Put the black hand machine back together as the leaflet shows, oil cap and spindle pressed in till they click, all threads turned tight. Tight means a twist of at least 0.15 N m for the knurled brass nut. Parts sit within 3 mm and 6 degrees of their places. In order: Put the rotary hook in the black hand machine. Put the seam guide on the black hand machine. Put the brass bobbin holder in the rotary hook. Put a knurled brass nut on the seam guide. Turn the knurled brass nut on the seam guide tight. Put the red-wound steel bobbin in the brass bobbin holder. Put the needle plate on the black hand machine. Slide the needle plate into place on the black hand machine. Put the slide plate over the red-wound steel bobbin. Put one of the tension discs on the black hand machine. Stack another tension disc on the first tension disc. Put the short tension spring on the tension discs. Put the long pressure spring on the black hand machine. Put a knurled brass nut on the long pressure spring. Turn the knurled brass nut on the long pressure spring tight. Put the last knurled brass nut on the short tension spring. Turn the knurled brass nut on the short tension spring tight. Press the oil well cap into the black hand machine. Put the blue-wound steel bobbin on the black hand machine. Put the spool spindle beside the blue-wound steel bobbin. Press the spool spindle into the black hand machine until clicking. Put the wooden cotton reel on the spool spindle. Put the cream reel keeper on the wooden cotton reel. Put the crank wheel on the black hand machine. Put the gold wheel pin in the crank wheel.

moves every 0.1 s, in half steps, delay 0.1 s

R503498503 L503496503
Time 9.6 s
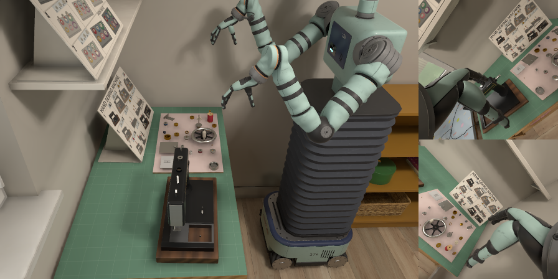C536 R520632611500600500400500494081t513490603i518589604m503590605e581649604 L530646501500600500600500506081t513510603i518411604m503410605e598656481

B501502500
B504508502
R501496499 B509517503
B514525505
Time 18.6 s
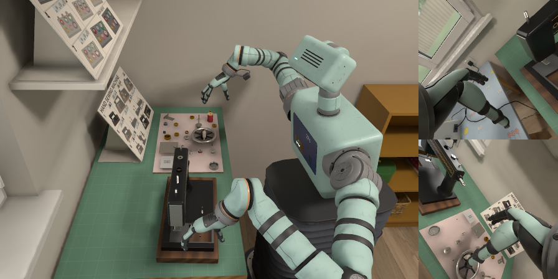C536 R512670550500600500404500472081t513490603i518589604m503590605e582652608 L502687390500600500598500518081t513510603i518411604m503410605e577663343

hold
Ri501500500m501500500
Ri502500500
Rm502500500
hold
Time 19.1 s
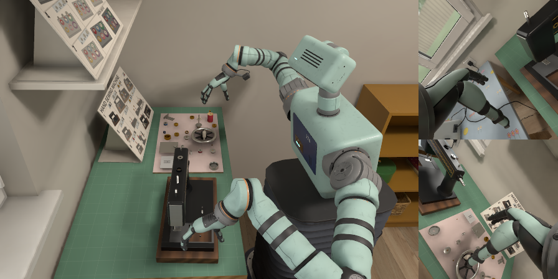C536 R512670550500600500404500472081t513490603i519589604m505590605e582652608 L502688390500600500598500518081t513510603i518411604m503410605e577663343

hold
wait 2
R498512496500492500500t500503501i500494501m500497500 L519476485
R494532489500486500500t500504501i500492501m500495500 L538454469
R493560483500480500500t500504501m500495500 L551438457
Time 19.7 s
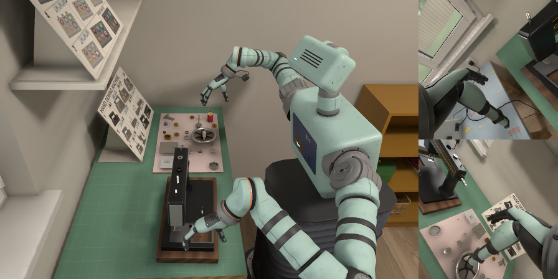C536 R511673550500600500405500468081t513491604i520585605m505588605e582652608 L504684388499600500598501518081t513510603i518411604m503410605e579661342

R494582476500474500500t500505501i500496500m500495500 L557430451
R495594469500472500500t500505500m500495500 L559426451e584424489
R498596463499472501500t500505501i500498500m500498500 L558428453e582430501
R503594454499474501500t500512501i500494500m500495500 L550436459e570456503
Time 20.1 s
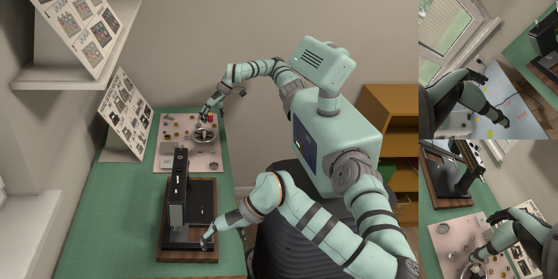C536 R509692544501600500413501451071t513497605i520580605m505582605e581658607 L516670378499600500598501518081t513510603i518411604m503410605e596646338

R508590448499476501500t499500500i501500500m500499500e471536490 L543444463e543494500
R511586446500480500500t500506500i500498500m500496500e468550488 L538456469500500497500e523518501
R512582444500484500500t500495499i500504500m500501500 L531464474
R513574450499486501500t500497499 L522474482
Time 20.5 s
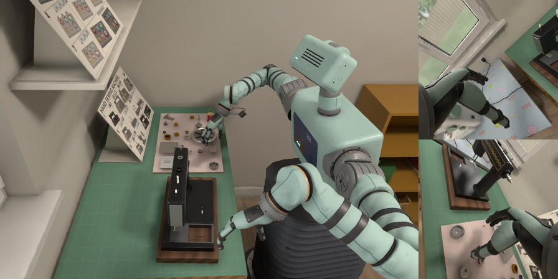C536 R511712533501600501422501437063t513503605i520577605m505579605e575666606 L525659370499600500598501518081t513510603i518411604m503410605e606643339

R513562461499488501500 L515484489
R511552472500490500500 L510490495
R507542483500492500500
R505530491497494500500
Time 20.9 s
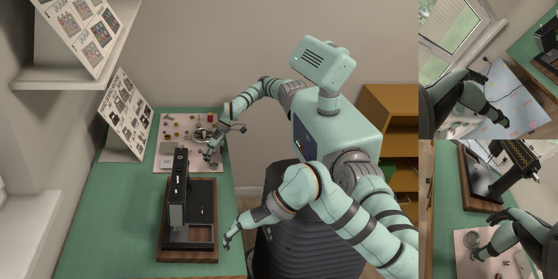C536 R512725525500600501428501431069t512499604i520580605m505580605e572679601 L527656368500600500598500518081t513510603i518411604m503410605e608645338

R503518497
R503508500500498500500
hold
hold
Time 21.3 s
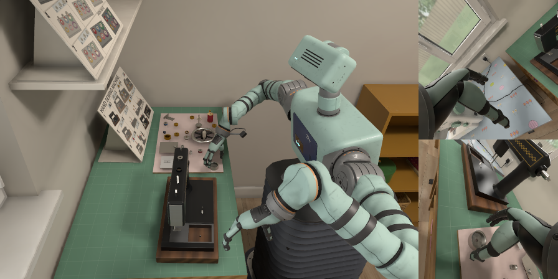C536 R513729524500600500430500429069t512499604i520580605m505580605e573683600 L527656368500600500598500518081t513510603i518411604m503410605e608644338

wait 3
R500498503e501506499 L504496501
Re501506499
hold
hold
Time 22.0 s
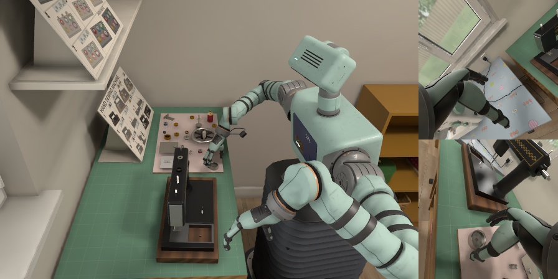C536 R513729525500600500429500429069t512499604i520580605m505580605e573683600 L527656368500600500598500518081t513510603i518411604m503410605e608645338

hold
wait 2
R500510503t500506500i500495500m500494500
R499522504t500511500i500489500m500489500
R500524503t500512500i500488500m500488500
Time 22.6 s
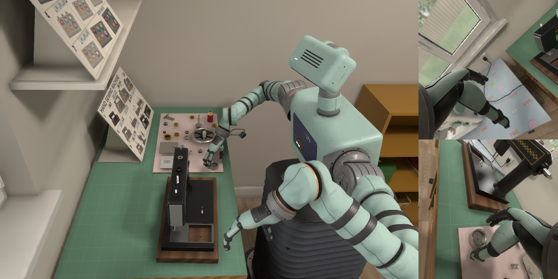C536 R512731525500600500430500429064t513501604i520578605m505578605e573684600 L527656368500600500598500518081t513510603i518411604m503410605e608645338

R500520503t500512500i500489500m500488500
R501514501t500511500i500489500m500489500
R501508501t500504500i500498500m500498500
R501504501t500498500i500499500m500499500
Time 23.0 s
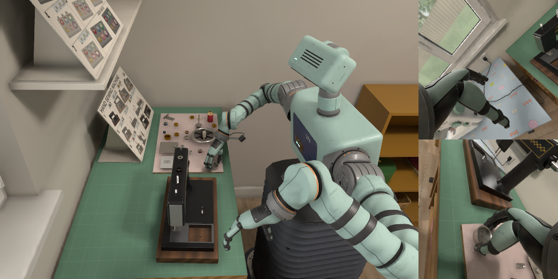C536 R512736525500600500430500429037t513514605i520564606m505564606e575687599 L527656368500600500598500518081t513510603i518411604m503410605e608645338

Rt500505499i500497499m500496499
Rt501514498i499492499m500492498 L501496501
Rt502522495i499488498m500489497
hold
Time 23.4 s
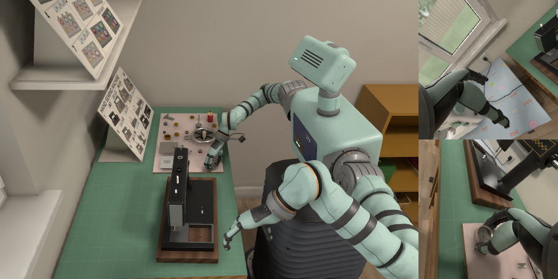C536 R512736525500600500429500429035t513515604i520563605m505563605e575687598 L527656368500600500598500518081t513510603i518411604m503410605e608644338

Rt502522495i499488498m499488497
R503494500t501521495
R501482496
R499470489t501519495i499490498m500490497
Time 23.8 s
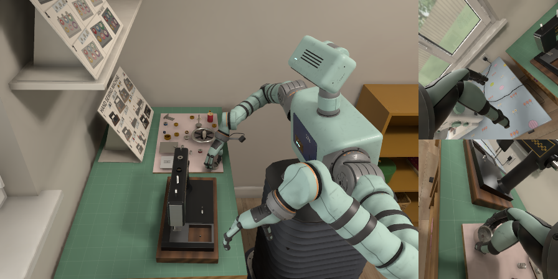C536 R512735525500600500429500429034t513515605i520562605m505562605e575687599 L527656368500600500598500518081t513510603i518411604m503410605e608644338

R498460472t501517496i499491498m500491497
R498454451t501516497i499492499m500492498
R497454428t501515497e431530463
R496456411i499493498e417542445
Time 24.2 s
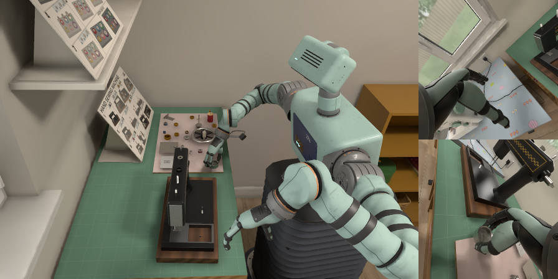C536 R511727517500600500429500429034t513515604i520562606m505562605e568687597 L527656368500600500598500518081t513510603i518411604m503410605e608644338

R497464404t501514497m500493498e412544430
R498470402i500493498e413544420
R500476401
R500480401t501517497i499492499m500491498
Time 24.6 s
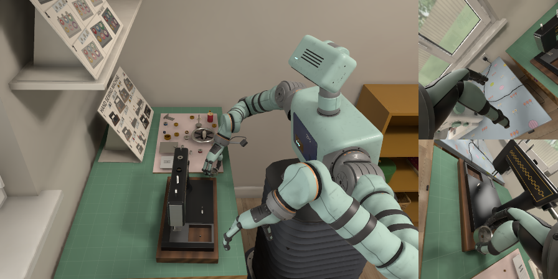C536 R510720496500600501429501429035t513515604i520562605m505562605e549696583 L527656368500600500598500518081t513510603i518411604m503410605e608644338

R498484400t501519496i499491498m500491497
R497486401
R497488401
R494492401t501518496e467514396
